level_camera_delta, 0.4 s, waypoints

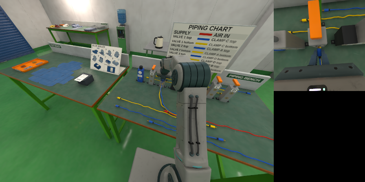R 237 494 676, 15 91 39, 93 0 -36, 14. Base. Camera 607, 0 68 73, 100 0 0

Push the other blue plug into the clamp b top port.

R505500512501499500487 B500500500
